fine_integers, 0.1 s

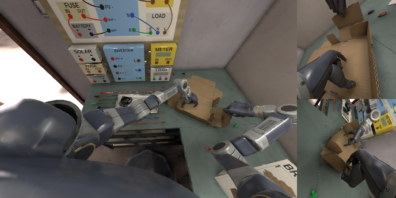R 538 -350 100, 35 -6 -93, 16 99 0, 0, tips 19 34 106, 19 51 108, 6 45 62, -10 43 55, -22 42 50. L 562 -129 16, -8 -3 -100, -36 93 0, 53, tips 16 0 124, 15 -91 125, 7 -44 74, -10 -40 66, -21 -39 59. Base. Head 20 55. Camera 100 24 665, 53 20 -82, 35 -94 0
53755,-34963,10015,2157,27686,-416,0,1910,3375,10612,1931,5143,10763,617,4511,6193,-983,4291,5537,-2236,4172,5027,56196,-12915,1619,5672,-30061,263,5259,1551,41,12412,1543,-9063,12508,652,-4373,7405,-965,-4037,6601,-2141,-3872,5936,0,0,0,3569,9680

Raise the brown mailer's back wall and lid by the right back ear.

53841,-34932,11650,2164,27697,-426,656,1858,2719,10721,1780,5952,10762,615,4466,6444,-987,4198,5732,-2205,4163,5022,56048,-12713,466,5633,-30036,229,4988,1540,-234,12407,1541,-9132,12508,653,-4375,7416,-967,-4043,6617,-2117,-3921,5927,0,-1,3,3565,9680
